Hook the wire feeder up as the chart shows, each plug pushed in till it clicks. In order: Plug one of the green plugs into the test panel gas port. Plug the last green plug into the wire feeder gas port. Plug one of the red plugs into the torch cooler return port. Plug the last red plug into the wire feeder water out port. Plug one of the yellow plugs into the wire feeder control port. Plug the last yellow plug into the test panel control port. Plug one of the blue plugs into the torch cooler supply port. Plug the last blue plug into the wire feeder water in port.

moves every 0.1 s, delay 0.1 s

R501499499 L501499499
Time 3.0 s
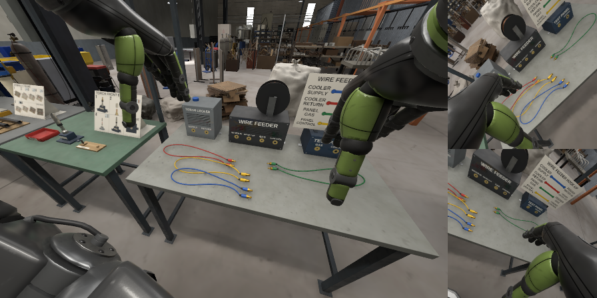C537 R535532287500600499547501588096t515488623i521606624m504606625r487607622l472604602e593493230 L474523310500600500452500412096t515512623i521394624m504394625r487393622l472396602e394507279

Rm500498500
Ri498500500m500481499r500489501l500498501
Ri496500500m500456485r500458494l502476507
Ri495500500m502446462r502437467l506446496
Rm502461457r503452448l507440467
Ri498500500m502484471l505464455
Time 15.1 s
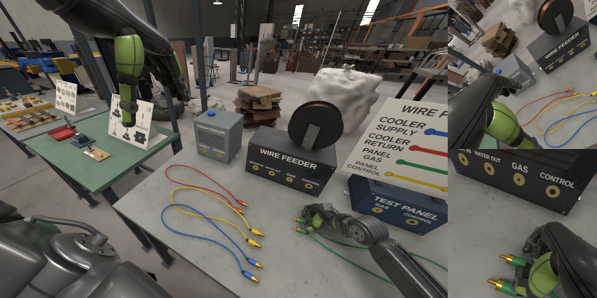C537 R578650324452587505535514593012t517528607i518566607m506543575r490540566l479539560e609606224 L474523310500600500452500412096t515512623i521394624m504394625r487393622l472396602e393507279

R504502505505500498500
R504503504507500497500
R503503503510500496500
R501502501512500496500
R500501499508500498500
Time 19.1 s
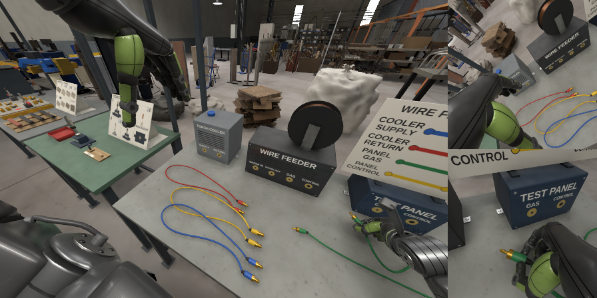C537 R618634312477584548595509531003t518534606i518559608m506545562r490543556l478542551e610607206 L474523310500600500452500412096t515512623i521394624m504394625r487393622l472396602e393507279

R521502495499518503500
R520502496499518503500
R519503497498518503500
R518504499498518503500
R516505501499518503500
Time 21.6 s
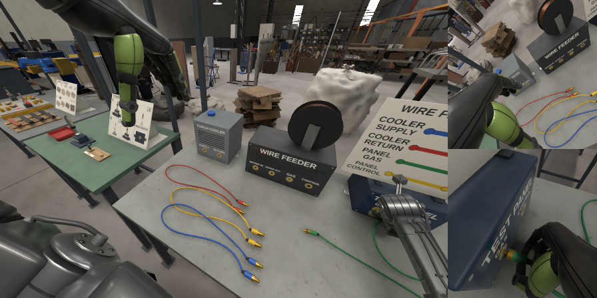C537 R644640321504587548588521456003t518534606i518559608m506545562r490543556l478542551e603607236 L474522310500600500452500412096t515512623i521394624m504394625r487393622l472396602e394507279

Rt502511495i503488493
R501499501t502514493i503486491
R502499505t502515492i502484490
R503498509i501484489
R504497510i502484490
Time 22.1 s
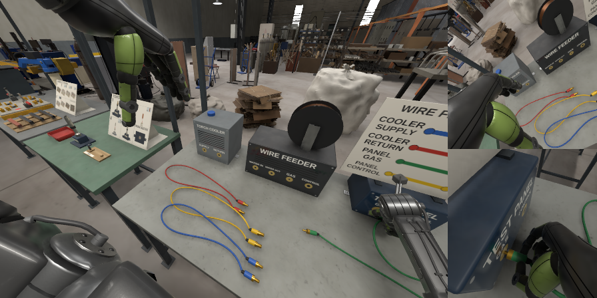C537 R645640322504588548588521456003t518534605i520559608m506545562r490543556l478542551e603607237 L474522310500600500452500412096t515512623i521394624m504394625r487393622l472396602e393507279

R505497512t504515493
R504499511
R503499509t503515492
hold
hold
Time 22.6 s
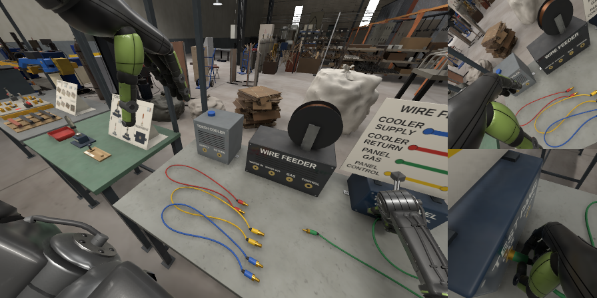C537 R646640325504587548587520456002t517534605i518558607m506545562r490543556l478542551e603605240 L474522310500600500452500412096t515512623i521394624m504394625r487393622l472396602e394507280

R502499505t502508497i502491496
R501499503t501500500i500499500
R500498501t500498500i500502500
R499498499500499501500t500495500i499503500
R498495497500498500500t500494501i499506499m500499503r500499502l500499501
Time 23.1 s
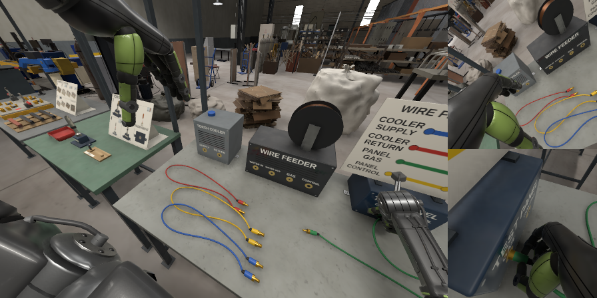C537 R646640324504587549588520456004t517533606i518561608m506545562r490543556l478542551e603606238 L474522310500600500452500412096t515512623i521394624m504394625r487393622l472396602e394507279

R495491493500495499500i499506500m500499507r500496504l501497503
R490487487501489498500i500504500m500498507r500499505l500499504
R485486483501484498500t501500500i500501500m500500506r500499503l500499503e511503469
R482489484501482497500i500499500m500500505r500501504l501500505e511501468
R481491487501481497500r500500504
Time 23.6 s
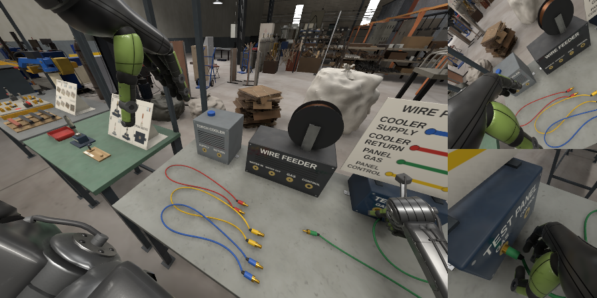C538 R641635319498587550594519471013t517527607i517567608m506543570r490541560l478540555e606607229 L474523310500600500452500412096t515512623i521394624m504394625r487393622l472396602e393507279

R479493489501481498500l501500504
R478494491502481498500m500500501r500500502
R478495492502482497500
R478496493502482497500r500499501
R478497494501481497500r500499501
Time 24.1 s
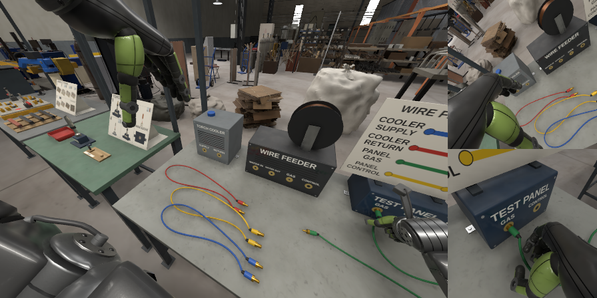C537 R629632314485586549599514506012t517528606i517566608m506543574r490541565l479539560e609608214 L474523310500600500452500412096t515512623i521394624m504394625r487393622l472396602e393508279

R478498495501481497500
R478499496502482498500
R478500497502482498500
R478500497501481497500
R478501497501481497500
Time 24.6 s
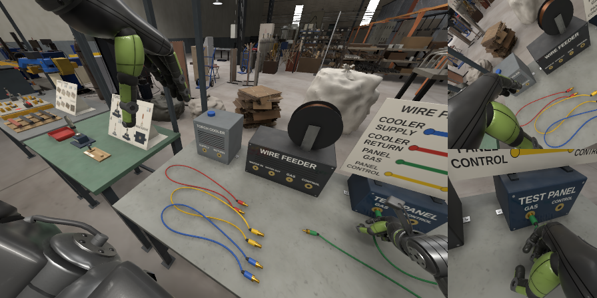C537 R617631311473585544591508540012t517528606i517566608m506543574r490540566l479539560e611606205 L474523310500600500452500412096t515512623i521394624m504394625r487393622l472396602e393508279

R479502498502482498500e506492490
R480503499502482498500
R480503499502482497500
R481504499501482497500
R482506500501481497500
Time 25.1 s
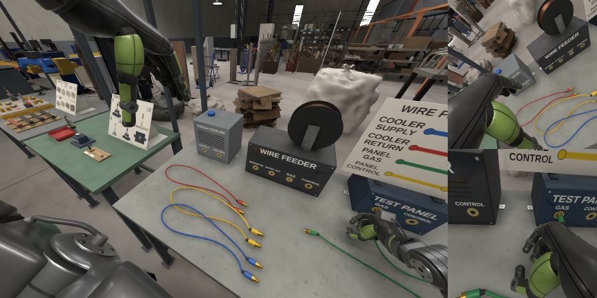C537 R605633310463586535572502569012t517528606i517566608m506543574r490540566l479539560e614602200 L474523310500600500452500412096t515512623i521394624m504394625r487393622l472396602e393507279

R484506501502481497500
R486508500502482498500
R488509500501482498500
R491510501501482497500
R493511501502483497500
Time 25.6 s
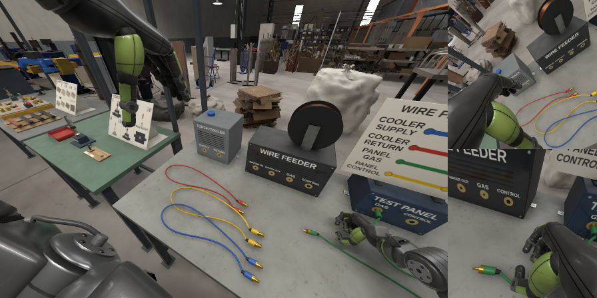C537 R596637310457587523543497590012t517528606i517566608m506543574r490540566l479539560e615600201 L474523310500600500452500412096t515512623i521394624m504394625r487393622l472396602e393507279

R496507500502490498500
hold
R500499500500500500500
hold
R498500500
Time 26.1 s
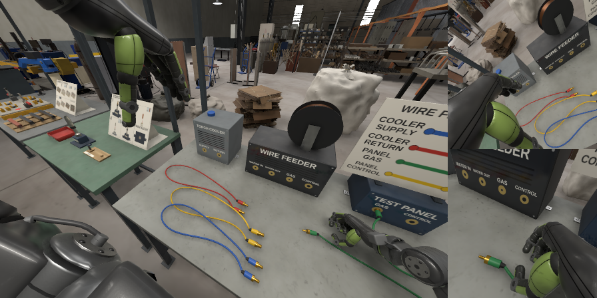C537 R594641310456588518528494596012t517528606i517566608m506543574r490540566l479539560e616599202 L474523310500600500452500412096t515512623i521394624m504394625r487393622l472396602e393507279

R487507502
R475515505
R475519505
R481519503
R490516502500500500500
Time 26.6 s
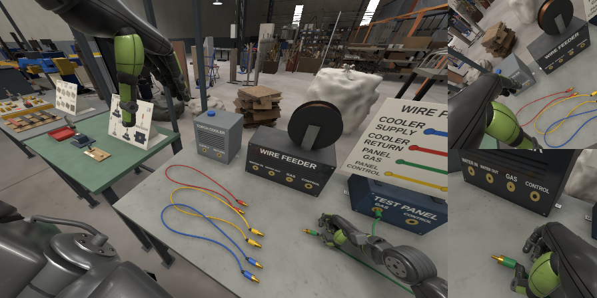C537 R586646312456588518528495596012t517528606i517566608m506543574r490540566l479539560e612604205 L474523310500600500452500412096t515512623i521394624m504394625r487393622l472396602e393507279

R496512501
R499507499
hold
hold
hold
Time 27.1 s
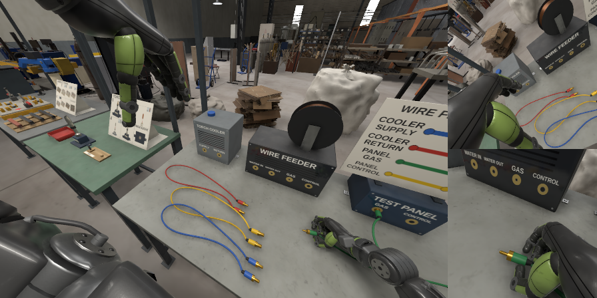C537 R583651313456588518528495596011t518529605i517566608m506543574r490540566l479539560e610607206 L474523310500600500452500412096t515512623i521394624m504394625r487393622l472396602e393507279

Rt499504501i500495500
hold
Ri501495500
Rt499498501i500495500
Rt499497500i500495500
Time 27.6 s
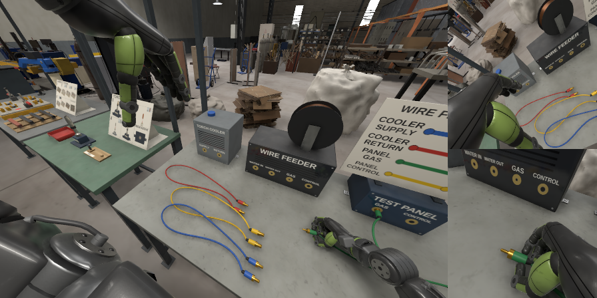C537 R583651313456588518528495596005t518532606i518562608m506543574r490540566l479539560e610607206 L474523310500600500452500412096t515512623i521394624m504394625r487393622l472396602e394507279

Rt500500499i501497498
Rt500508497i501493495m500500498r500500498l500500498
R500501499t501515494i503488492m500500497r500500497
R500499500t501515493i503487492m500500497r500500497l501500497
R500493501499501500500t501516493i502485492m500500497r500500497
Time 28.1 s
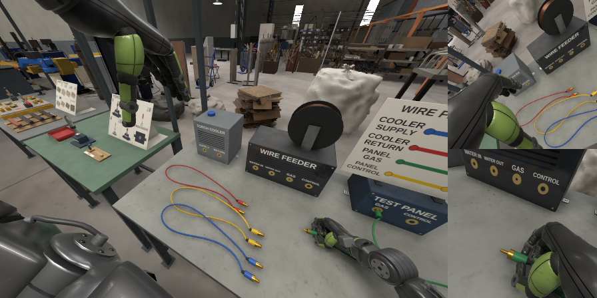C537 R583652313456588518528495596003t519533605i520558607m506543572r490540564l479539558e610607206 L474523310500600500452500412096t515512623i521394624m504394625r487393622l472396602e393507279

R499485502499503501500t501514494i500486493m500500497r500500497l501500497
R496478504499508504500t501509497i502491496m500500497r500500497
R494476507498513506500t501506498i500493497m500500497r500500497l500500498
R492479510497516507500t502506497m500500497r500501497l500500498
R491481512497517507500t502508495i501491495m500500497l500500498
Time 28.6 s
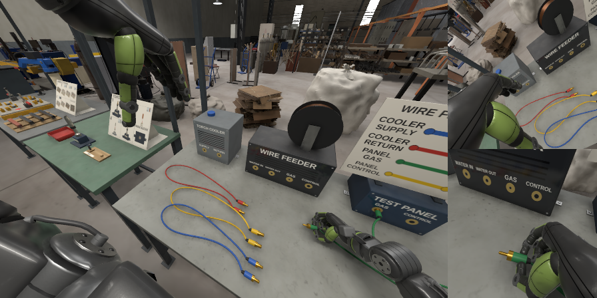C537 R582644315454586521539499592002t517533606i519559608m506543567r490540560l479539554e609608207 L474523310500600500452500412096t515512623i521394624m504394625r487393622l472396602e393507279

R491485513498517507500t501510494i502490494m500500497r500501498l500501498
R491488514498517507500t501508495i502491495m500501498
R490491514497517507500t501507497i502492496m500501498r499501499l500501499
R490492514497517507500i501493496m500501499l500501499
R491494514497516507500i501492496r499501499e484508522
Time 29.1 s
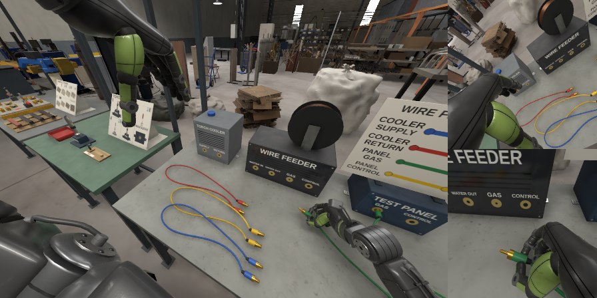C537 R577636323451581532566511574003t518534606i519559608m506544563r490541557l479541552e601615217 L474523310500600500452500412096t515512623i521394624m504394625r487393622l472396602e393507279

R491495514497516507500r500502499l500501499e484506522
R491496514497517507500i501493497
R492498514497517507500
R493498514498517507500
R493499513498517507500
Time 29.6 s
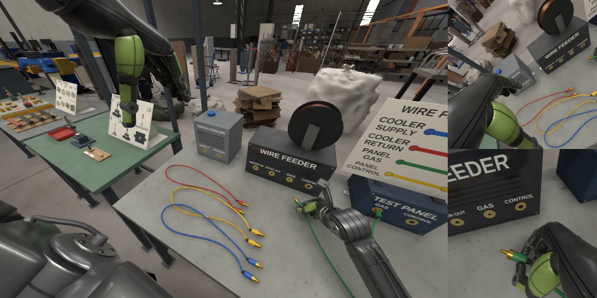C537 R572634332452577543584525549003t518533606i518559608m506545563r490543556l478542551e591620229 L474523310500600500452500412096t515512623i521394624m504394625r487393622l472396602e393507279

R493501513497516507500
R494501513497516507500e488497521
R495501512497517507500e498491521
R495503512497517508500e501488521
R496503512497517508500e501487520
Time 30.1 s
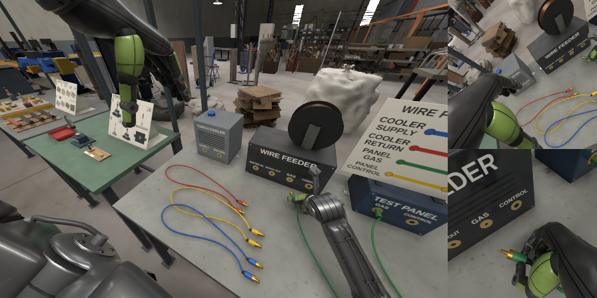C538 R568634340458573554591538518003t518534606i518559608m506545563r490543556l478542551e584619240 L474523310500600500452500412096t515512623i521394624m504394625r487393622l472396602e394507279

R497503512497517507500e496490519
R498504511497516507500
R499505511497516507500
R500504511497517507500
R501504512498517507500
